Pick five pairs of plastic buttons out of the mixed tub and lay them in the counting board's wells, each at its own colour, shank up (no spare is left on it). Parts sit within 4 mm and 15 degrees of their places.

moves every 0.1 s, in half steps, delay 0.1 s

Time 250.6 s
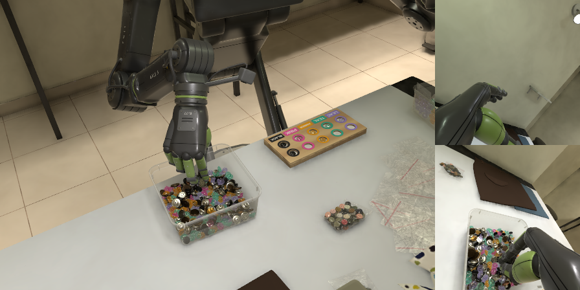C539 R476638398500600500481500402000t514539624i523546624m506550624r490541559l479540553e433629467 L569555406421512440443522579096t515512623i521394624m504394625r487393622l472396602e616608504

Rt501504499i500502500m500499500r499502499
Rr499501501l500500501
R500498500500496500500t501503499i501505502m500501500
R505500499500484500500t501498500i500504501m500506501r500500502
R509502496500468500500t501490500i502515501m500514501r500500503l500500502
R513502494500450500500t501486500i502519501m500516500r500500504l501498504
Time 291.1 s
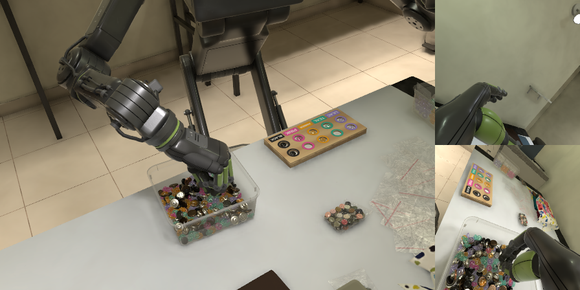C539 R481637388500600495600500497000t515541624i524552625m507552625r490540565l479539559e417604447 L569555406421512440443522579096t515512623i521394624m504394625r487393622l472396602e616608504

R484478484503558499500t500486500i500514500m500514500
R484480484503558499500t500492500
R482478483501558498500i499503500
R484478484501558498500
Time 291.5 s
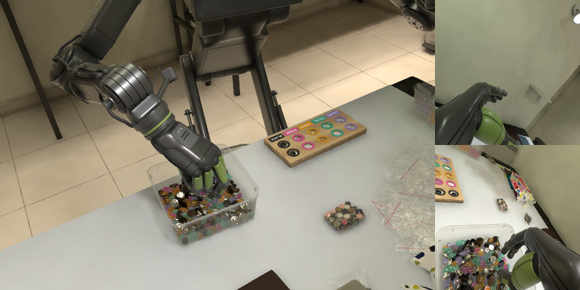C539 R477633385499600498590500456027t515526624i524568626m507568625r490540566l479539560e412604451 L569555406421512440443522579096t515512623i521394624m504394625r487393622l472396602e616608504

R483478485503558499500
R483480485503554499500
R487484487501544498500
R491488492501532498500
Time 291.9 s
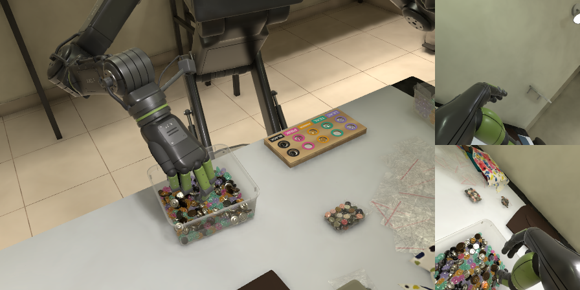C539 R474629381500600499567500426028t515525624i524568626m507569625r490540566l479539560e411604452 L569555406421512440443522579096t515512623i521394624m504394625r487393622l472396602e616608504

R497492498
R500496500500504500500
hold
hold
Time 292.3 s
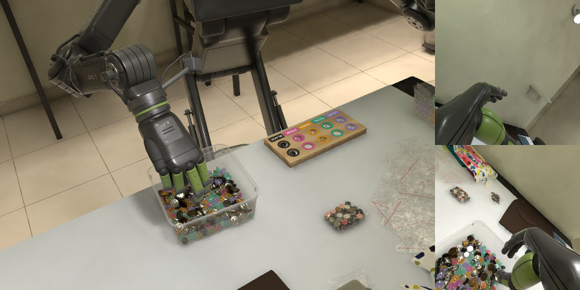C539 R473628380501600500556500417028t515525624i524568626m507569625r490540566l479539560e411605452 L569555406421512440443522579096t515512623i521394624m504394625r487393622l472396602e616608504

R502500501500514500500
R503504499499530497500
R505510499498546496500
R506512497498560496500
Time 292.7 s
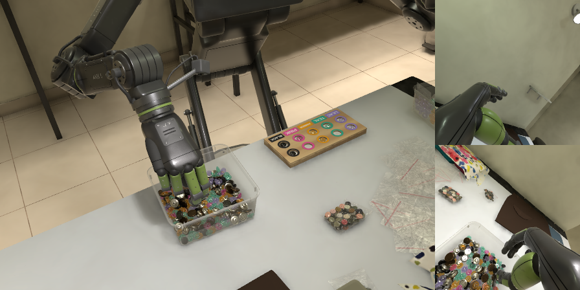C539 R473629380502600500543499410028t515525624i524568626m507569625r490540566l479539560e412606452 L569555406421512440443522579096t515512623i521394624m504394625r487393622l472396602e616608504

R508512498499568495500
R508512495499568495500
R508514495497568494500
R508512495496568495500
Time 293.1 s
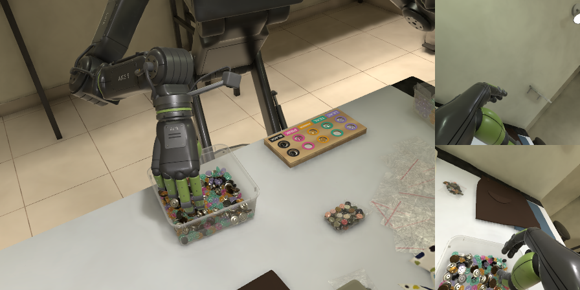C539 R475632378505600497494497400028t515525624i524568626m507569625r490540566l479539560e420612452 L569555406421512440443522579096t515512623i521394624m504394625r487393622l472396602e616608504

R506514497498568496500
R508512495499568495500
R508514495499568495500
R508516495499568495500
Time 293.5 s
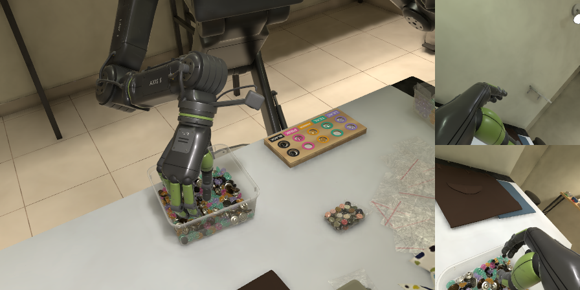C539 R476636377507599492445497416028t515525624i524568626m507569625r490540566l479539560e433617450 L569555406421512440443522579096t515512623i521394624m504394625r487393622l472396602e616608504

R508518495499568495500
R508518495498564496500
R506514497498554496500
R504510498499538497500e537490489
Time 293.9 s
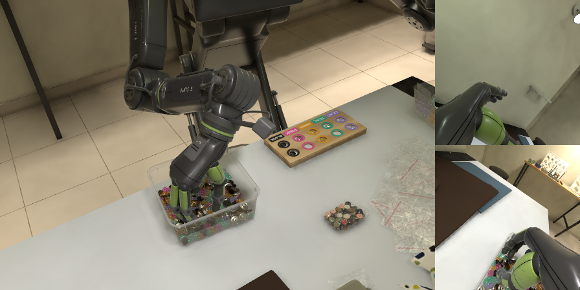C539 R478640376506599488412499452028t515525624i524568626m507569625r490540566l479539560e449618448 L570555406421512440443522579096t515512623i521394624m504394625r487393622l472396602e616608504

R500504500499520497500
hold
R499498502500500500500
hold
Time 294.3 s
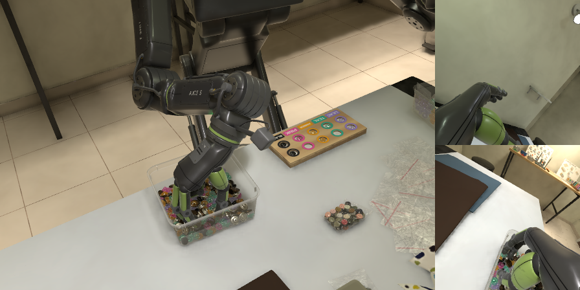C539 R479642376505599487407500464028t515525624i524568626m507569625r490540566l479539560e454617447 L570555406421512440443522579096t515512623i521394624m504394625r487393622l472396602e616608504

R499500502t500505500i500495500m500495500
R498508503
R498516503i500494500m500495500
R498520503t500504500i500494500m500495500
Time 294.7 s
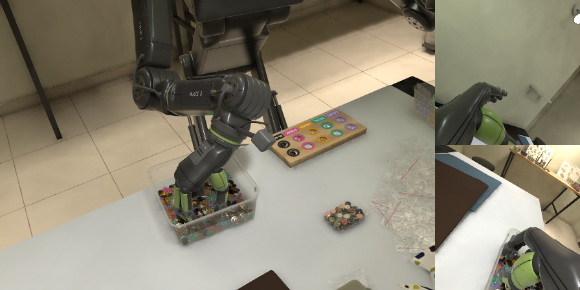C539 R479643376505599487407500464020t515529624i524564626m507564625r490540566l479539560e454617447 L570555406421512440443522579096t515512623i521394624m504394625r487393622l472396602e616608504

R499520502i500494500m500495500
R500514500t500504500i500494500m500495500
R499510502t500504500i500494500m500495500
R499508502t500504500i500494500m500495500
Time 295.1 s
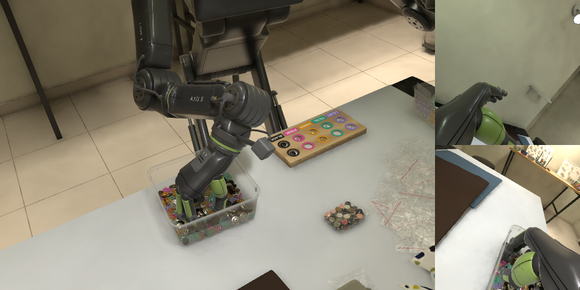C539 R478646376505599487407500464009t516533624i524557626m507558625r490540566l479539560e454618449 L570555406421512440443522579096t515512623i521394624m504394625r487393622l472396602e616608504

R500508500t499504500m500495500
Rt500502500m500499500
Rt500506498i499496498m499498499r500500499l500500499
Rt500508497i499495497m499498498r500500497l501500497
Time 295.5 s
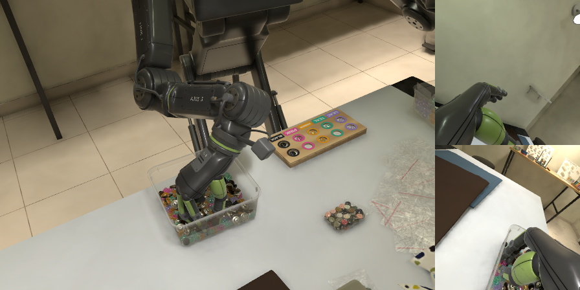C539 R478647376505599487407500464006t515533625i524554626m507555626r490540566l479539560e454619449 L570555406421512440443522579096t515512623i521394624m504394625r487393622l472396602e616608504

hold
R499500502i499495498r500500497l501500497
R499492502r500500497
R499478502m500497499r500500497l500500498
